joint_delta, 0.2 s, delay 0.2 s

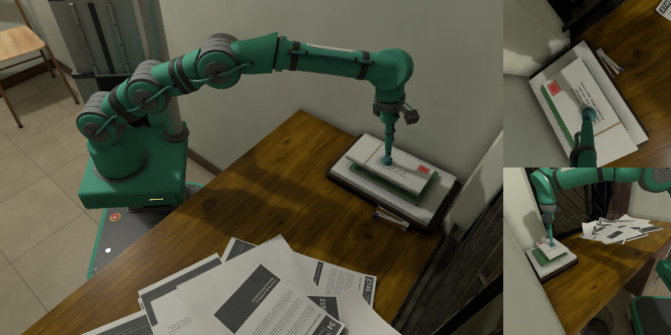R joints -80 54 0 41 -25 84 -146, 205 791 93, 5 24 -97, 38 -90 -20, 0. Torso joints 381. Camera 873 355 833, -67 5 -74, 7 100 0

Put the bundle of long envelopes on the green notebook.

R493570479429492518501500
